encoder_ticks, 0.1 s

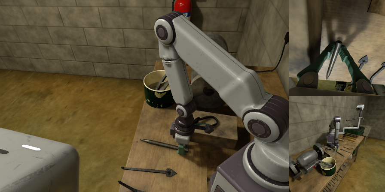R joints -9 63 140 0 -22 -31, 254 38 14, 0 0 -100, -64 77 0, 14. Camera -63 363 698, 64 -37 -68, -55 -83 -6
1951,2760,3639,2048,1795,1695,14

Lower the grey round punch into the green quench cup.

1950,2746,3646,2050,1802,1691,0
